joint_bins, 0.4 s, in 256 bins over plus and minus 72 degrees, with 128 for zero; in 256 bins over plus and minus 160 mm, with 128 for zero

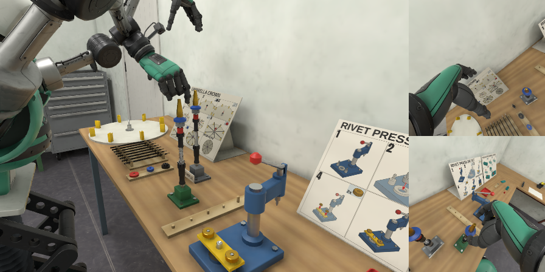R joints 149 25 -113 113 -85 96 -31, 473 -81 332, 31 13 -94, 41 -91 0, 35, tips 15 12 124, 15 81 126, 6 43 74, -10 40 66, -21 39 59. L joints 113 12 -31 58 37 -115 21, 599 157 534, 0 0 -100, -100 0 0, 96, tips 15 12 123, 21 -106 124, 4 -106 125, -13 -107 122, -28 -104 102. Torso joints 210. Base. Camera 211 -779 468, 42 85 -32, 90 -45 -1

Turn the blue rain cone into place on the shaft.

135 150 138 148 127 125 106 93 128 128 128 128 128 128 128 128 128 128 128 128 128 128 128 128 128 128 128 128 128 128 255 128 128 128 128 128 128 128 128 128 128 128 128 128 128 128 128 128 128 128
